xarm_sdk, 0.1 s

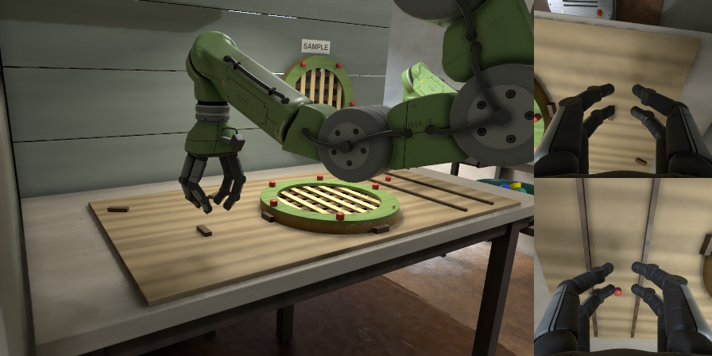R 537 -439 89, 0 1 -100, 0 100 1, 24, tips 18 -20 147, 18 20 147, -18 20 146, -18 -20 146. L 446 289 114, 0 0 -100, 0 100 0, 24, tips 19 20 146, 18 -20 147, -18 -20 146, -18 20 147. Base. Camera -190 637 350, 78 -58 -25, -59 -81 3
right.set_servo_cartesian([537.3, -439.4, 88.6, 179.5, 0.0, 180.0])
right.set_gripper_position(163)
right.move_thumb(18.1, -20.2, 146.5)
right.move_index(18.4, 20.0, 146.5)
right.move_middle(-18.4, 19.9, 146.3)
right.move_ring(-18.4, -20.0, 146.2)
left.set_servo_cartesian([445.8, 288.8, 114.2, 179.7, 0.2, 180.0])
left.set_gripper_position(162)
left.move_thumb(18.5, 19.9, 146.4)
left.move_index(18.4, -20.1, 146.8)
left.move_middle(-18.4, -19.9, 146.4)
left.move_ring(-18.4, 19.9, 146.6)
base.move(0.0, 0.0, 0.0)

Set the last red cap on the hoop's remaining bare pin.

right.set_servo_cartesian([537.3, -437.4, 89.6, 179.7, 0.1, 180.0])
right.set_gripper_position(161)
right.move_thumb(18.1, -20.1, 146.5)
right.move_index(18.4, 19.9, 146.7)
right.move_middle(-18.4, 20.0, 146.2)
right.move_ring(-18.4, -20.1, 146.2)
left.set_servo_cartesian([445.7, 290.8, 113.5, 179.9, 0.2, 180.0])
left.set_gripper_position(165)
left.move_thumb(18.5, 20.5, 146.5)
left.move_index(18.4, -21.0, 147.2)
left.move_middle(-18.4, -19.2, 146.2)
left.move_ring(-18.4, 19.6, 146.7)
base.move(-0.8, -13.5, 0.3)
